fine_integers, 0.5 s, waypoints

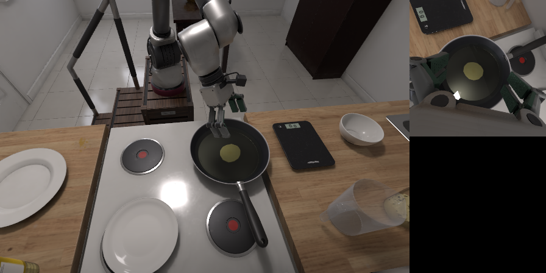R 468 -586 170, 40 -31 -86, -61 -79 0, 112. Camera 318 -975 609, 11 62 -78, 99 -14 3
46779,-58624,16961,27204,-9307,7354,11198

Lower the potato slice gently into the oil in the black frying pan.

45646,-57756,18585,26646,-9094,8452,11200
